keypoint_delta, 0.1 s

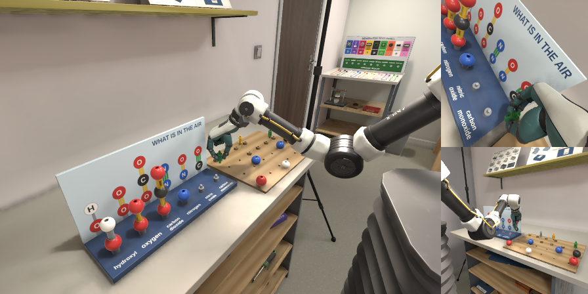R -10 414 729, 0 100 0, -99 0 15, 11, tips 15 33 124, 24 59 125, 7 59 125, -10 42 56, -22 42 51. Base. Camera 520, -1 46 89, 100 2 0

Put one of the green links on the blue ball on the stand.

R469499451490499504510499495t501518494i498491497m499491496r500500500l501499501 B500500500
